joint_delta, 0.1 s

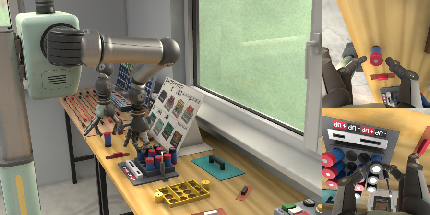R joints 83 -3 -118 94 -64 -8 82, 382 59 79, -1 -1 -100, -25 97 -1, 26, tips 0 -23 145, 23 83 144, 0 21 147, -23 83 144. L joints 80 70 -122 125 -55 -26 -57, 313 334 72, 0 0 -100, 97 -25 0, 45, tips 0 32 145, 23 -102 129, 0 -31 147, -23 -102 129. Torso joints 800. Base. Camera -126 -1478 754, 35 89 -29, 92 -38 -4

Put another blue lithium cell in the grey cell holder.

R499500499500501498501485t500511497i500505496m500483494r500505496 L497499499498505499497501t500501500i500500500m500500500r500501500 B500500500
